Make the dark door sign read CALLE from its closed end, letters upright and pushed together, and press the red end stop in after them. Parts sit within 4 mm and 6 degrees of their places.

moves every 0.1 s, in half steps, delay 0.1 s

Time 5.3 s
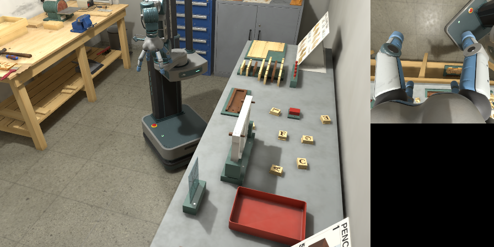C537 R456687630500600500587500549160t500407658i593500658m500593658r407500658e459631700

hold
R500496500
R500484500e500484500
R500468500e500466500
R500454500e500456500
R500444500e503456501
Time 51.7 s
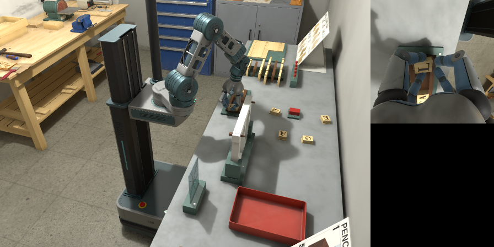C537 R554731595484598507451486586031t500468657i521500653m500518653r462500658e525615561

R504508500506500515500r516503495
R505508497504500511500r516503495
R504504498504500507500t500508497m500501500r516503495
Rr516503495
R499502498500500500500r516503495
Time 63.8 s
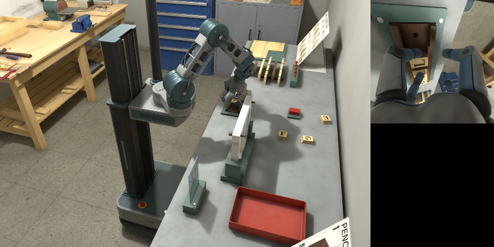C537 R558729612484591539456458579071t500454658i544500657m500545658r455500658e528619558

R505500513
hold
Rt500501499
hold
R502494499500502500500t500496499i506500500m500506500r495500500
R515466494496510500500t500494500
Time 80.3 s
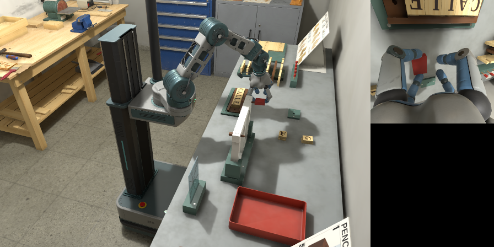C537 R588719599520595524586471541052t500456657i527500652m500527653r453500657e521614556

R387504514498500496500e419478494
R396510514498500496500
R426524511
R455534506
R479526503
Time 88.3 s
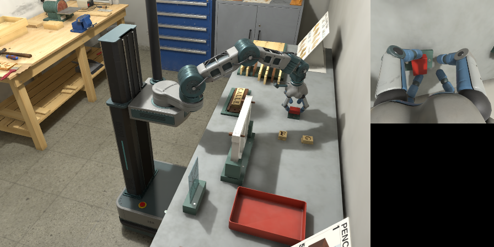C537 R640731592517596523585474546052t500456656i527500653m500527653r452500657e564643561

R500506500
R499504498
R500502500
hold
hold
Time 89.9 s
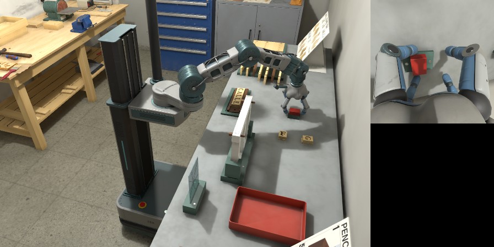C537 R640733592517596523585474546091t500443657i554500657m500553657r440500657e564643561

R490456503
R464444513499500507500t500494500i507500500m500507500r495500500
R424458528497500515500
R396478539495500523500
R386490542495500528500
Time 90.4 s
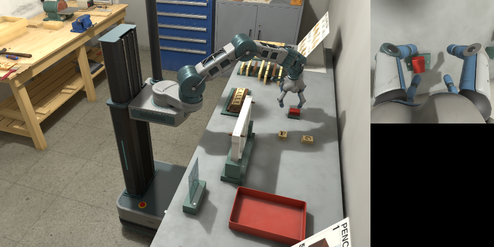C537 R631724595513597522586478546101t500439657i559500657m500560657r440500657e558635562

R385496540494500531500e470476516
R383500541493500533500
R382500542493500533500
R383500544493500533500
R386500542494500531500
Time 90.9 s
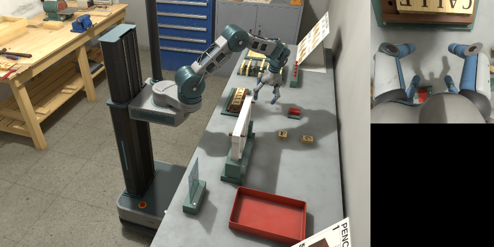C537 R596722607484597516589507546105t500438657i561500657m500562657r438500657e549627568

R390504540494498526500
R408518532495498521500
R439536522497500515500
R469538510
hold
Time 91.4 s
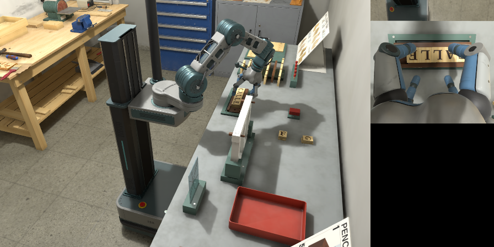C537 R573727615467594512586525545105t500438657i561500657m500562657r438500657e548626574

hold
R500500500
hold
R500504500
R499512498
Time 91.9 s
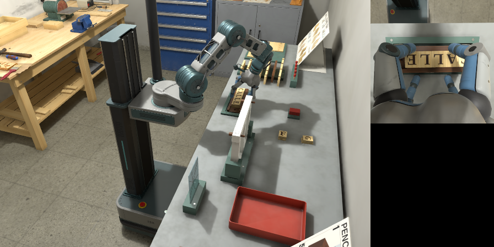C537 R573728615466593512586525545105t500438657i561500657m500562657r438500657e548626574

R497518499
R496516500
R496508500
R494504501e497506499
R492502502e495504498
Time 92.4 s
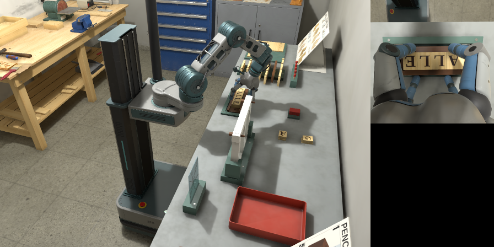C537 R572732615466593512586525545105t500438657i561500657m500562657r438500657e548627574

R490500503e496502500
R490502503
R490502503
R489502504r502500501
R490504503
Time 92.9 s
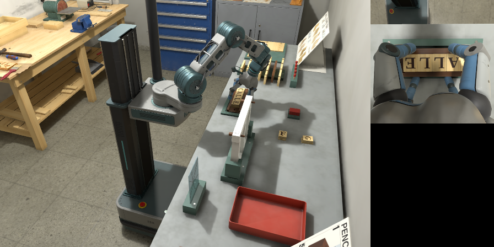C537 R570731616467594512586525545106t500438657i561500657m500562657r437500657e547627574

R492504502
Rr502500501
Rm500499501
R502504499
R507502496
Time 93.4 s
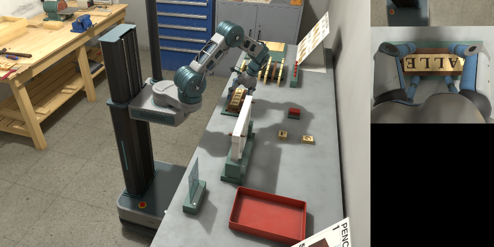C537 R569731616467594511586525545106t500438657i561500657m500562657r437500658e546627575

R511500496r502500500
R510498497
hold
R502500499r499500499
Rm500501499
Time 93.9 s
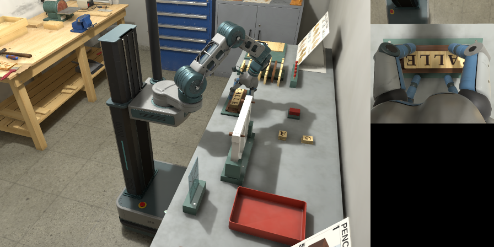C537 R571731615466593512586525545105t500438657i561500657m500561658r440500658e548627574

hold
R508482498t500506500i495500500m500496499r505500500
R519452494501500497500m500495500
R548446483504500491500m500495500
R582466471506502485500t500503500i494500500m500494500r506500500
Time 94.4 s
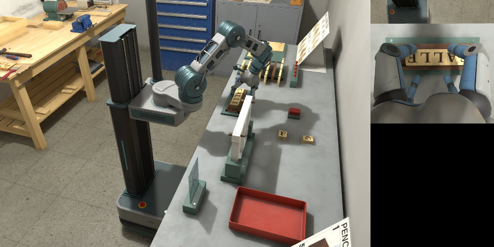C537 R573727615467594512586524545098t500442657i559500657m500559657r442500657e547626573

R607486462506504483500t500501500i499500500m500499500r501500500
R613496461507504480500m500499500
R610500460507502476500m500501500
R612500459508502473500e522526474
R615500460509504475500e526532472
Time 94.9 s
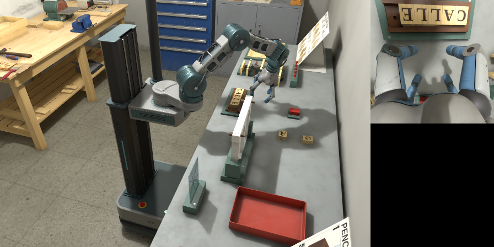C537 R603722605486597519589504544092t500444657i556500657m500556657r445500657e554630565

R613500461509504475500
R611502462507504476500
R608502464506504478500
R594508467505502484500
R572516477503502489500
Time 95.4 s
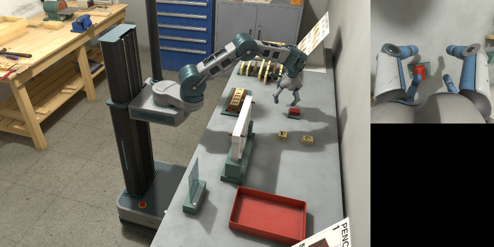C537 R633722594506596526590483541093t500444657i556500657m500556657r445500657e565640560

R545516487
hold
R504502500501500497500
hold
hold
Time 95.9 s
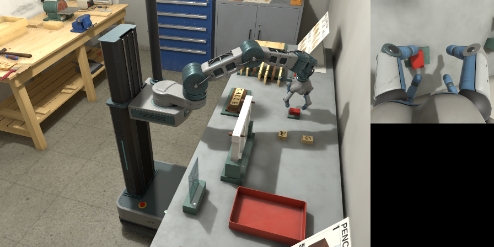C537 R641724592509596528589480541093t500444657i556500657m500556657r445500657e568644560

R500514500
R499526498500498500500
R499528498
R500522500t500506500i494500500m500494500r506500500
R498516501t500512500i488500500m500488500r512500500
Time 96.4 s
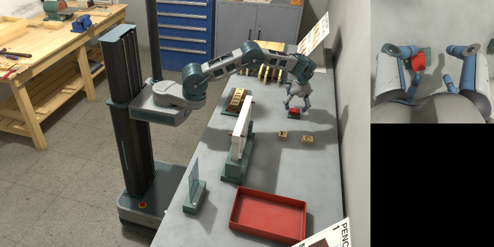C537 R641729592509596528589480541093t500444657i556500657m500556657r445500657e569645560

R500512500t500512500i488500500m500488500r512500500
Rt500510500i488500500m500488500r511500500
Rt500502499i497500499m500497499r505500499
Rt500506498i492500498m500492498r512500497
Rt500511497i488500496m500488496r519500495
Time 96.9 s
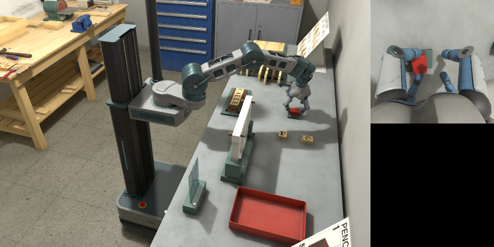C537 R641731592509596528589480541070t500453657i542500657m500542657r453500658e569646560

Rr518500495
Rt500514497i489500497m500489497r521500495
hold
Ri497500499
R500494500
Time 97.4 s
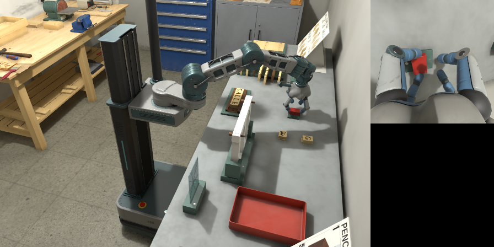C537 R641731592509596528589480541054t500454657i528500653m500528653r454500657e569646560

R494466501499500498500
R481436503e468462492
R442438507500500496500
R406460511500500496500
R387480514498500496500
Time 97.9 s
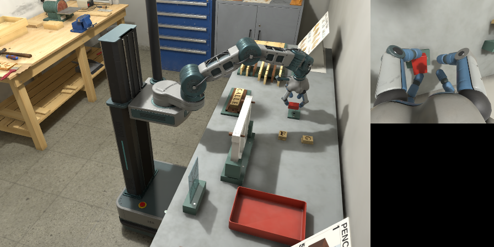C537 R632721593512595527588477541053t500455657i528500652m500527653r454500657e557634558

R383492516498500496500
R382500517497500495500
R379500516497500495500
R379498516497500495500
R381500515497500495500
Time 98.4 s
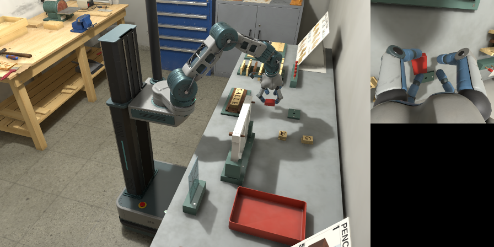C537 R604719596517595525587473541053t500455657i528500652m500527653r454500657e535621557

R381500515497498495500
R382500514498498496500e414470493
R387504514498500496500e419478494
R395510512
R423524510497500499500
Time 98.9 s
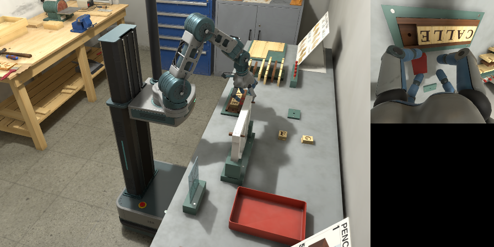C537 R570719601523594524585468542053t500455657i528500652m500527653r454500657e508610555

R455536506
R481528503
R494510501
hold
hold
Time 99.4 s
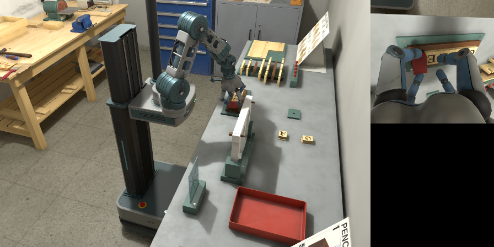C537 R561725602524595523585469542053t500455657i528500653m500527653r454500657e507611557

R500506500499498498500
R499514498498498496500
R498518496
R499516498
R500510500500500504500
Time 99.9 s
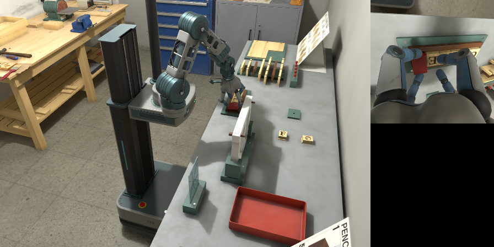C537 R561728601525594522584468543053t500455657i528500653m500527653r454500657e508612558

R500504500503500510500
R504506498505500513500
R507508496506500515500
R508506498506498515500
R506506499505498513500
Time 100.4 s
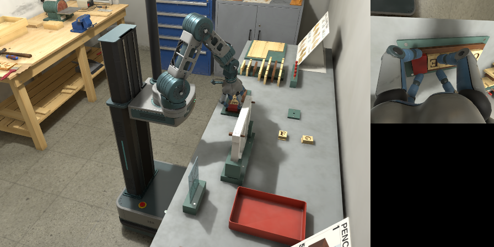C537 R561730601515596525587475542053t500455657i528500653m500527653r453500657e514613557

hold
hold
R502502499
hold
Rt500509498r516501496
Rt500503499r506500499
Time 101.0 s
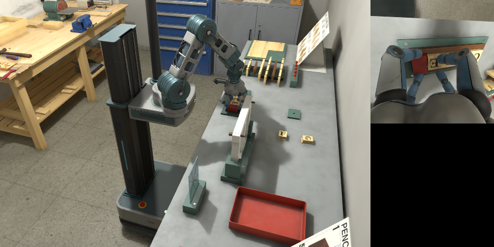C537 R562730601510596527588479543053t500455657i528500652m500527653r454500657e515614557

Rt500499500i501500500m500501500r499500500
Rt500497500i503500500m500503500r497500500
Rt500496500i506500500m500506500r495500500
Rt500490500i519500503m500520503r490500500
Rt500489501i520500504m500521504r489500500
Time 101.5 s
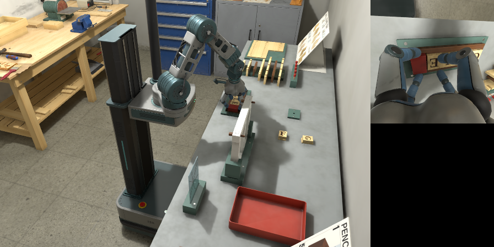C537 R562730601510596527588479543064t500450656i535500653m500534653r450500657e515614557

Rt500488501i517500504m500518504r489500500
Rt500489501i510500502m500510502r496500500
Rt500490501m500505501r504500500
R497504499t500491501i503500500m500503500
R501490497t500491501m500502500r505500500
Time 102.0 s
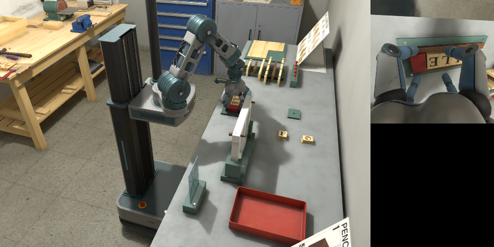C537 R562729601510596527588479543090t500443657i552500657m500552657r444500657e516614557

R510474497
R528474496t500505500
R540488494t500509499
R540502494t500509499
R529508495i501500501
